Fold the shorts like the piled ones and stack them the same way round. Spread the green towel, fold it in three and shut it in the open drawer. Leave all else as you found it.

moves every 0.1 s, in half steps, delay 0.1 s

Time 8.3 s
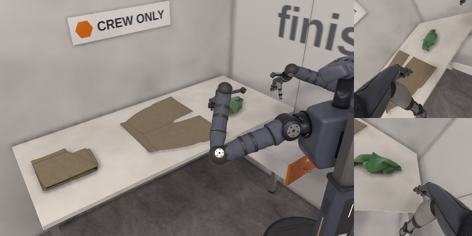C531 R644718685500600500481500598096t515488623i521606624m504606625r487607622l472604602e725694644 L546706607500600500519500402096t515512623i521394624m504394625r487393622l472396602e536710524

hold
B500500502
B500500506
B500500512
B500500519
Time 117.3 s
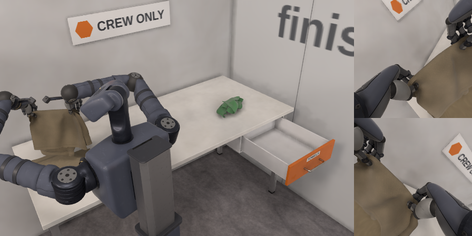C531 R361682583493598519468480592000t525549620i518565626m504558624r487554622l473555609e440649594 L314682577501598521499521402000t524450620i522435627m503445624r487447621l472445609e319661467

hold
R502498498
hold
hold
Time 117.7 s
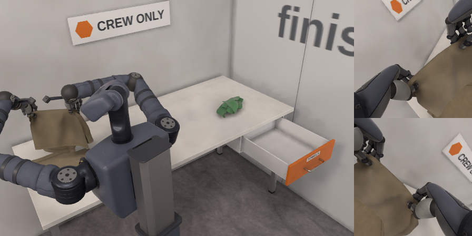C531 R361682583493598519467480592000t525549620i518565626m504558624r487554622l473555609e440649594 L314682577501598521499521402000t524450620i522435627m503445624r487447621l472446609e319661467

B500500500
hold
hold
hold
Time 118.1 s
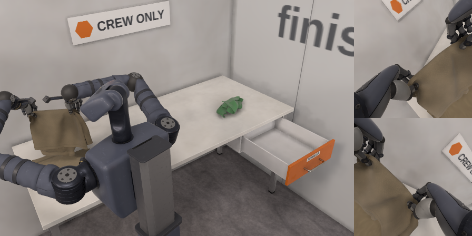C531 R361682583493598519467480592000t525549620i518565626m504558624r487554622l473555609e440649594 L314682577501598521499521402000t524450620i522435627m503445624r487447621l472446609e319661467

hold
hold
hold
hold
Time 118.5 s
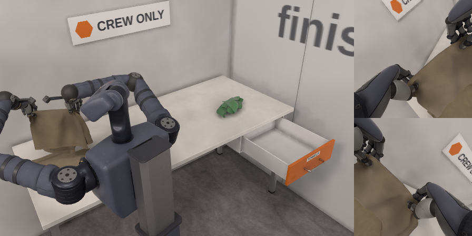C531 R361682583493598519467480592000t525549620i518565626m504558624r487554622l473555609e440649594 L314682577500598521499521402000t524450620i522435627m503445624r487447621l472446609e319661467

hold
hold
hold
hold
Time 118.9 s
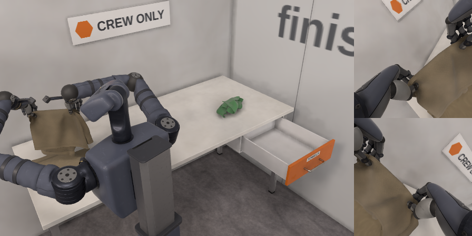C531 R361682583493598519467480592000t525549620i518565626m504558624r487554622l473555609e440649594 L314682577500598521499521402000t524450620i522435627m503445624r487447621l472446609e319661467

hold
hold
hold
hold
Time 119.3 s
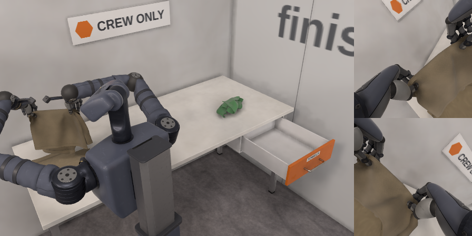C531 R361682583493598519467480592000t525549620i518565626m504558624r487554622l473555609e440649594 L314682577501598521499521402000t524450620i522435627m503445624r487447621l472446609e319661467

hold
hold
hold
hold
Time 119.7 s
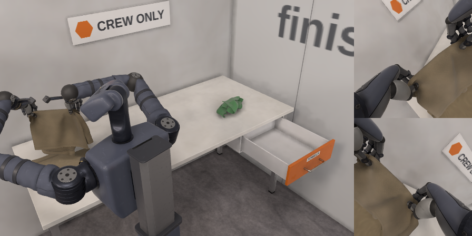C531 R361682583493598519467480592000t525549620i518565626m504558624r487554622l473555609e440649594 L314682577501598521499521402000t524450620i522435627m503445624r487447621l472446609e319661467

hold
hold
hold
hold
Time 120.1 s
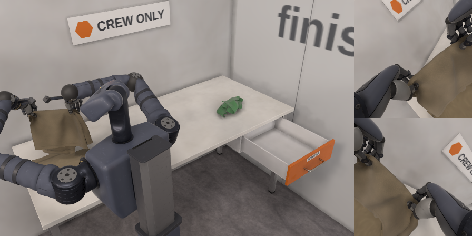C531 R361682583493598519467480592000t525549620i518565626m504558624r487554622l473555609e440649594 L314682577501598521499521402000t524450620i522435627m503445624r487447621l472446609e319661467

hold
hold
R484500520502494500500e508486499 L491500505502494500500
R467500540502490502500e510484499 L479500511502488500500
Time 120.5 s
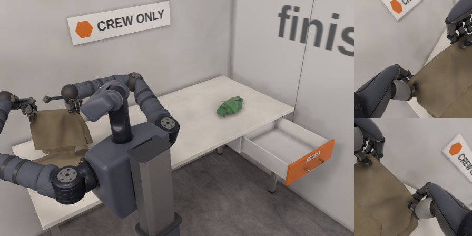C531 R360682583493598519467480592000t525549620i518565626m504558624r487554622l473555609e440649594 L313682577500598521499521402000t524450620i522435627m503445624r487447621l472446609e319661467

R464498549502488504500e508496503 L475498513502488502500
R463500547502486502500e505508505 L476498515502488502500
R465498545502486502500 L477500513504486502500
R469498542502488504500 L479500511504486500500
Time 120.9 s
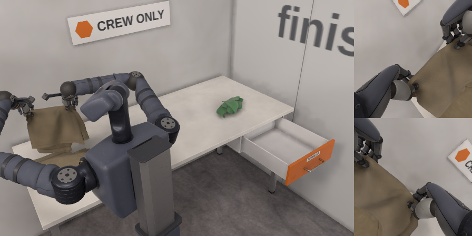C531 R352682594491597520458478588000t525549619i518565626m504558624r487554622l473555609e441648594 L308682580498597523508523403000t524450620i522435627m503445624r487447621l472446609e319661469

R470498538502488504500e501524510 L479498511504486500500
R470500536502486504500e499522508 L481498512502486502500
R470502538502486504500e501514506 L482500514502486502500
R474500537504488503500 L482500514502488502500
